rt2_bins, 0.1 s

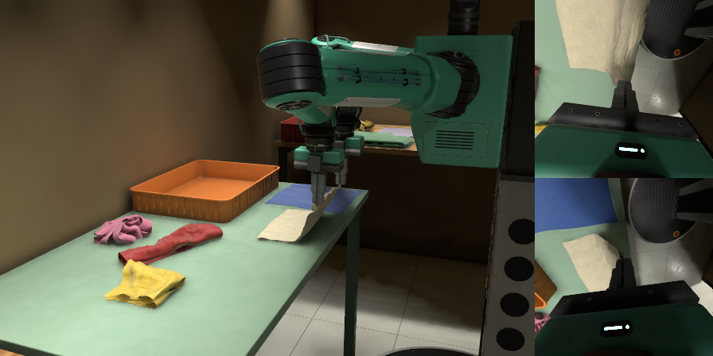R 333 48 120, 0 1 -100, -100 1 0, 2. L 345 231 119, 1 1 -100, -100 1 -1, 2. Base. Camera 19 1396 489, 35 -90 -26, -93 -36 -1

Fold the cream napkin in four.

0 133 128 127 128 133 128 246 132 128 127 129 134 128 248 128 128 128
